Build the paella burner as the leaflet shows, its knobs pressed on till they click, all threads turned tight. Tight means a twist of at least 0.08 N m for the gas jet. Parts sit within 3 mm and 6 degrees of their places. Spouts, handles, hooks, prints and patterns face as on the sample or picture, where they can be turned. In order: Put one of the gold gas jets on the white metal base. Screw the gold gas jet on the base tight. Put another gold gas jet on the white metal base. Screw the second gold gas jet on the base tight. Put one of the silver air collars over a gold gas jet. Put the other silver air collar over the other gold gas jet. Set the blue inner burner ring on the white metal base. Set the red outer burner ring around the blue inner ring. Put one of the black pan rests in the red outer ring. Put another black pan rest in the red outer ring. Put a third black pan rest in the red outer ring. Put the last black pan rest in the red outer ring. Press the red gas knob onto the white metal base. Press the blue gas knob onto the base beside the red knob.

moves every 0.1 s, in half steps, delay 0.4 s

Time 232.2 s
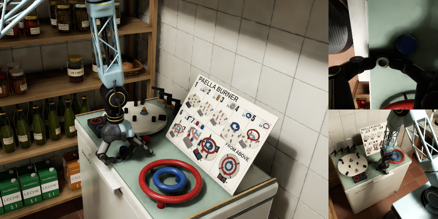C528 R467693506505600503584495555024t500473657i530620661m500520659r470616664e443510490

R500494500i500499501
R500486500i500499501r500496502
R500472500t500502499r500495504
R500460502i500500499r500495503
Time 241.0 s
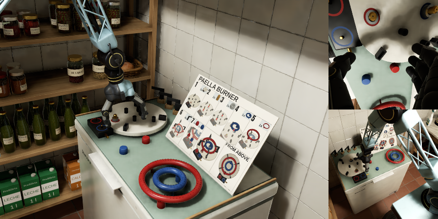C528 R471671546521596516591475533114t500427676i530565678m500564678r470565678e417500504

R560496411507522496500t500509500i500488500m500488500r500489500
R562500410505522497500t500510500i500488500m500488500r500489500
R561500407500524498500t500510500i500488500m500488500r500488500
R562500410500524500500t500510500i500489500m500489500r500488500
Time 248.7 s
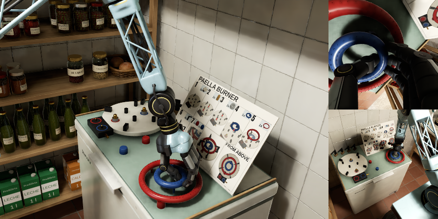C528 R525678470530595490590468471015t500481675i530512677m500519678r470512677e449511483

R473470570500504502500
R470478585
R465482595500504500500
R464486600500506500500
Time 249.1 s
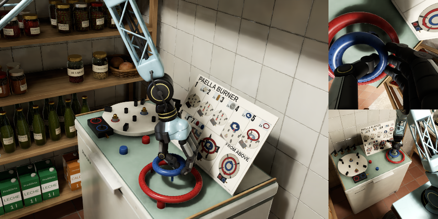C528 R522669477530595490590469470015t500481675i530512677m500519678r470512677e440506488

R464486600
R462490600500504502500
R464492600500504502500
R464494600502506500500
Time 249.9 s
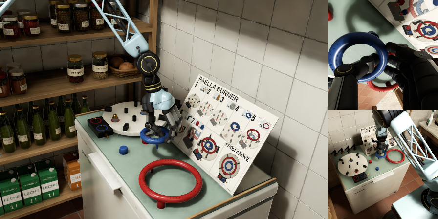C528 R507664517529595488588469464015t500481675i530512677m500519678r470512677e414510516

R464500602
R465498599500504500500
R463500598502504500500
R462500600502504500500
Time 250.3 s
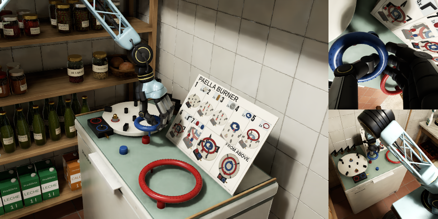C528 R500664537529595487587468461015t500481675i530512677m500519678r470512677e402516527

R465500599501504502500
R466500593500504502500
R470500583500504500500
R475500570
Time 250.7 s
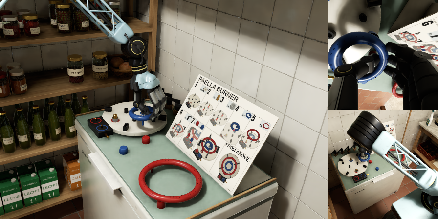C528 R494665555529595487586468459015t500481675i530512677m500519678r470512677e392523535

R479500555502502500500
R487498536
R491500522
R495498511
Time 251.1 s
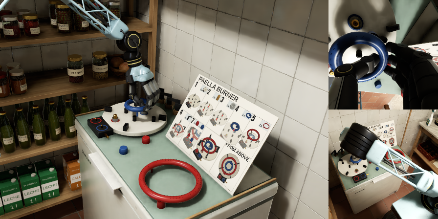C528 R487665573528595485584468457015t500481675i530512677m500519678r470512677e385530541

hold
R500496500
hold
hold
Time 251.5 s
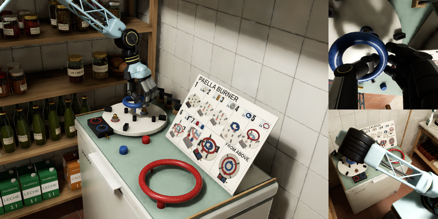C528 R485665577528595485584468456015t500481675i530512677m500519678r470512677e383532542

R500500500501500502500
R500504500501500504500
R500508500501500506500
R500510500502498509500
R502510500
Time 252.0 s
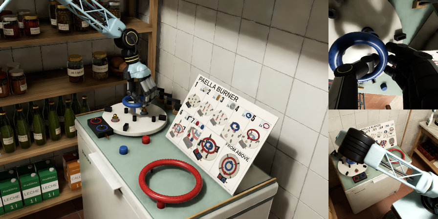C528 R485665577528595486584469456015t500481675i530512677m500519678r470512677e383532542

R502510499501498504500
R498514500
R498514500
R500514498
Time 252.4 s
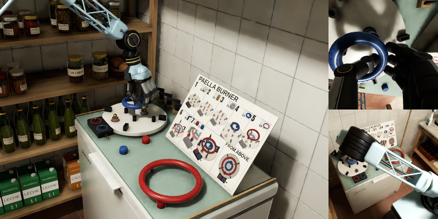C528 R485667578524596487586473457015t500481675i530512677m500519678r470512677e387532541

R500512498
R500510500
R500506500
hold
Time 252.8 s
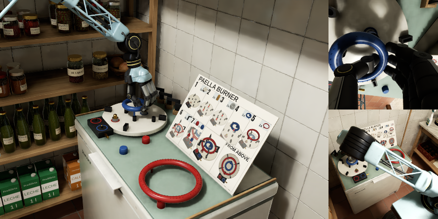C528 R485671578523596486586473457015t500481675i530512677m500519678r470512677e388534542

hold
hold
hold
R500500498
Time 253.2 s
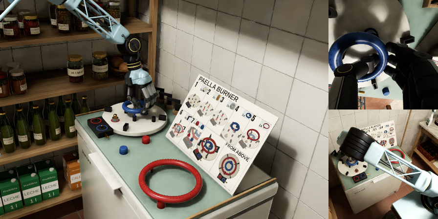C528 R485672578523596486586473457015t500481675i530512677m500519678r470512677e389535542

Rm500478491r500488495
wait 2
R500502498t500516493i500493497m500488496r500494497
Rt500499500i500499500m500499500r500499500
Ri500501500m500501500r500501500
hold
Rt500501500i500501500m500501500r500501500
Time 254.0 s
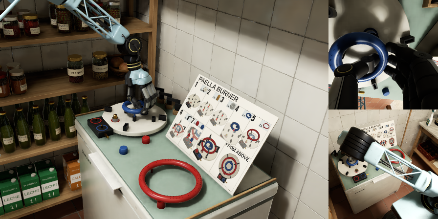C528 R485673577523596487586473457015t500480675i530512677m500519678r470512677e389535542

Rt500500499i500501500m500501500r500502500
Rt500496500i500505500m500505500r500506500
Rt500490499i500513500m500509499r500512500
Rt500490500i500513501m500507500r500511501
Rt500495500i500508501m500503500r500508501
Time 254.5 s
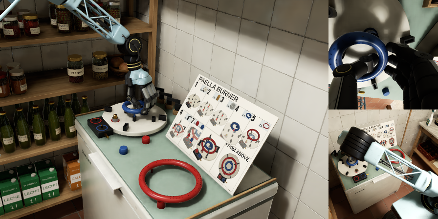C528 R485673577523596487586473457019t500478676i530514677m500521678r470514677e389535542

Rt500499501
hold
hold
hold
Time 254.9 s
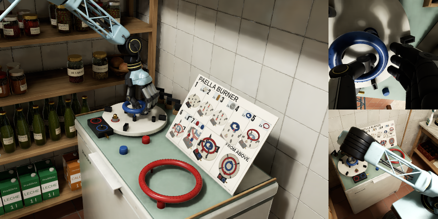C528 R485673577523596487586473457035t500470675i530526678m500528678r470525677e389535542

R500492500t500499500i500502500m500501500r500503500
R500484500t500495500i500506500m500505500r500506500
R500470498t500492500i500509500m500508500r500509500
R501458494t500489500i500511500m500511500r500511500
R505448481t500488500i500511500m500511500r500511500
R511450463501498502500t500488500i500511500m500511500r500511500e501456478
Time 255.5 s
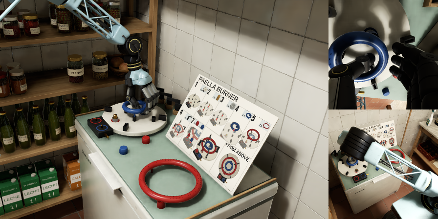C528 R485672577523596487586473457036t500469676i530528678m500529678r470528678e389535542

R519462437501498504500t500488500i500512500m500511500r500511500
R526478414503498507500t500488500i500512500m500512500r500512500
R531490394502496509500t500488500i500512500m500512500r500512500
R531496386504496509500t500487500i500511500m500512500r500512500
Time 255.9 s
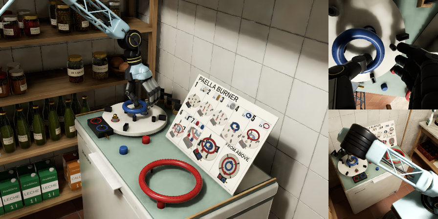C528 R486664575523596487586473457060t500458676i530541678m500541678r470541678e388528539

R531498384504496509500t500487500i500511500m500512500r500511500
R531500384504496509500t500489500i500510500m500510500r500510500
R533500385502494509500
R533498385502496509500
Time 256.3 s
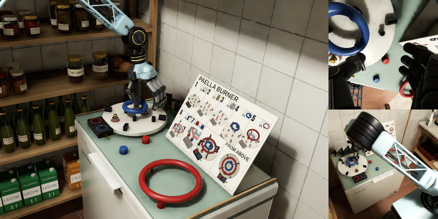C528 R491660558519598489589478459087t500444676i530555678m500555678r470555678e397517530

R533498385504496509500
R533498385504496509500e567474434
R534500383504496509500e565480433
R531500384504496509500
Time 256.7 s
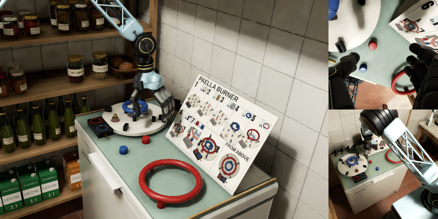C528 R498660532513599493591485462110t500432676i530566678m500566679r470566678e410509517

R533500385504496509500
R534498383504496509500
R531500384504494509500
R530502388504496509500
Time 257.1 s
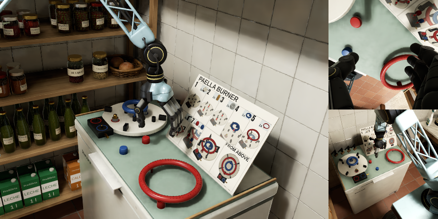C528 R504660509507600496593492464111t500432676i530566678m500566678r470566678e424504503

R528512398504496507500
R524528413503496507500
R519544439
R511552462501500502500
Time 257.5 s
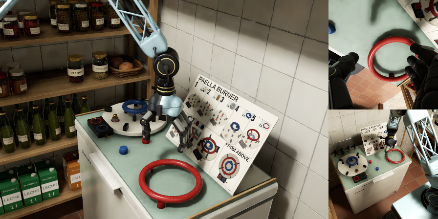C528 R511660486501600499595499468111t500432676i530566678m500566678r470566678e436501488

R504548482e531530497
R502534492500500500500e519524505
R500518502
R500506502
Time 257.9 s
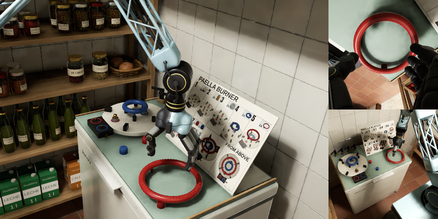C528 R514666474498600501595502470111t500432676i530566678m500566678r470566678e446506479

hold
hold
hold
hold
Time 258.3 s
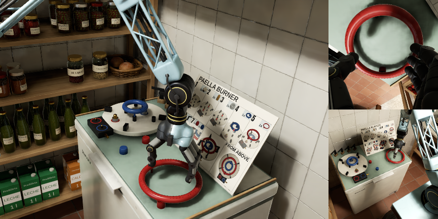C528 R515672472497600501595503469111t500432676i530566678m500566678r470566678e449509480

R500504500
R500508502
R500518502500498500500
R500526502
R500538500
R500542500
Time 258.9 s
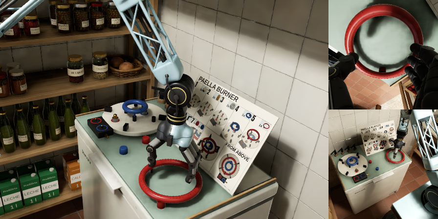C528 R515673472497600501595503469111t500432676i530566678m500566678r470566678e449510480

R500542500
R498534501
R498522500
R500512498
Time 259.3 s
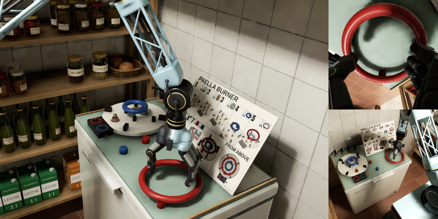C528 R515678472497600501595503470111t500432676i530566678m500566678r470566678e453514480

hold
R500502500
hold
R500500500
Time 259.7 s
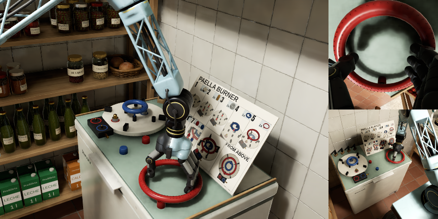C528 R515685473497600501595503470111t500432676i530566678m500566678r470566678e456517480

hold
Rt500499503i500507500m500508500r500507500
Rt500498502i500510499r500510499
Rt500494501i500512499r500511499
Rt500491499i500511498r500511498
Rt500489499r500508498
Rt500487498i500506498r500506499
